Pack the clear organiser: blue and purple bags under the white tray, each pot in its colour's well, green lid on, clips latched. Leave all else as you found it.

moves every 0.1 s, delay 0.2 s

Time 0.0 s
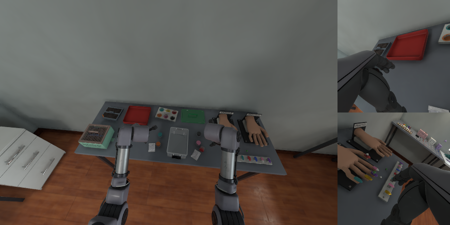C551 R579660320501600507600500493096t515488623i526605624m505606625r484606622l460602603e556645241 L457666340500600504564503423096t515512623i526395624m505394625r484394622l460398603e450648245 E506551

hold
R500498500 L500498500
R500493500e500493500 L500493500e500493500
R500485500e500485500 L500485500e500485500
R500478501e500479500 L500478501e500479500
R500474500e500477502 L500474500e500478502
R500473500e500477502 L500473500e500477502
R500477500e500478501 L500477500e500478501
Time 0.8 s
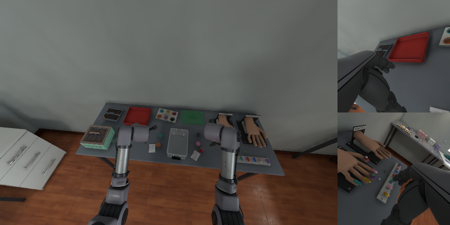C551 R576660317501600507600500493096t515488623i526605624m505606625r484606622l460602603e553645239 L455667338500600504563503423096t515512623i526395624m505394625r484394622l460398603e447649243 E506551

R500479500e500478500 L500479500e500478500
R500479500e500478499 L500479500e500478500
R500480500e500479499 L500480500e500479499
R500479500e500479500 L500479500e500479500
R500479500e500479500 L500479500e500479500
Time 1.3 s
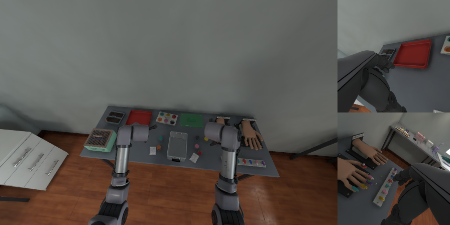C550 R573657322501600507600500493096t515488623i526605624m505606625r484606622l460602603e551643244 L452664342500600504564503423096t515512623i526395624m505394625r484394622l460398603e445646248 E506551

R500480500e500479500 L500480500e500479500
R500480500e500479499 L500480500e500479499
R500480500e500479499 L500480499e500479499
R500484500e500479498 L500484500e500479498
R500492500e500487498 L500492500e500487498
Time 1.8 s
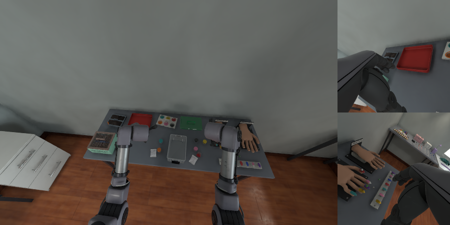C551 R576659318501600507600500493096t515488623i526605624m505606625r484606622l460602603e554644241 L455666339500600504564503423096t515512623i526395624m505394625r484394622l460398603e448648245 E506551

hold
hold
hold
hold
hold
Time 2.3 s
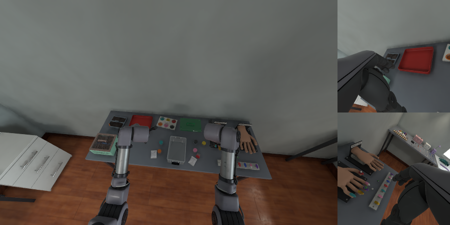C551 R572659318501600507600500493096t515488623i526605624m505606625r484606622l460602603e549643240 L451665339500600503563502423096t515512623i526395624m505394625r484394622l460398603e443647244 E506551

R501499500 L500499500
R503500500502501498500
R507503500504502496500
R511506499506502494500
R517507498509503491500
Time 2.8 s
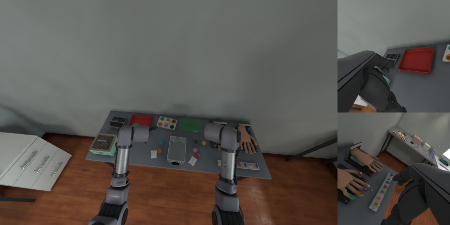C551 R573658318503600509600498492096t515488623i526605624m505606625r484606622l460602603e549643240 L451665339500600504563503423096t515512623i526395624m505394625r484394622l460398603e443647244 E506551

R521506498512503488500
R524506497514503486500
R525504496516502484500
R526501494519501483500
R525498493521498481500
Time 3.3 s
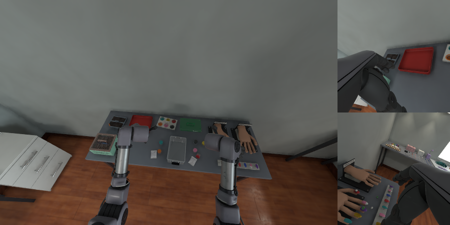C551 R584661318522594527597481485096t515488623i526605624m505606625r484606622l460602603e550648231 L451665339500600504563502423096t515512623i526395624m505394625r484394622l460398603e443647244 E506551

R524493493521495479500
R520487495520490478500
R516481499518485477500
R511477502515480474500
R503475505511477473500
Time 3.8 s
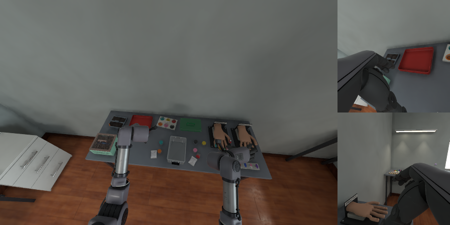C551 R596658317545570556589458482096t515488623i526605624m505606625r484606622l460602603e551654213 L451665339500600504563502423096t515512623i526395624m505394625r484394622l460398603e443647244 E506551

R494477506507474472500
R484480506504471472500
R475488503501468473500
R467496499498466474500
R461505494495466475500
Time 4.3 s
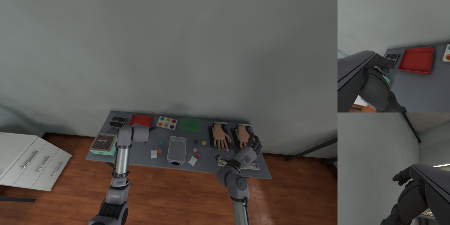C551 R594644320536535586559420508096t515488623i526605624m505606625r484606622l460602603e561655195 L451665339500600504563502423096t515512623i526395624m505394625r484394622l460398603e443647244 E506551

R458514488493466477500
R457522482490466479500
R458529475488467480500e522488475
R463533470486469482500
R467535467485471484500
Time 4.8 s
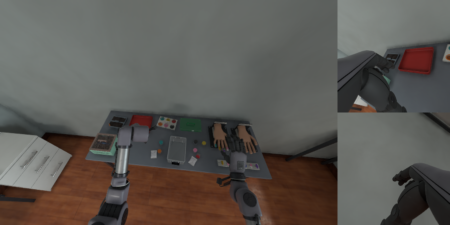C551 R572650315496540592507409540096t515488623i526605624m505606625r484606622l460602603e574651180 L451665339500600504563502423096t515512623i526395624m505394625r484394622l460398603e443647244 E506551

R472536464484473486500
R480534463485477488500
R485532462486479489500
R489527465487482490500
R493522469488485492500
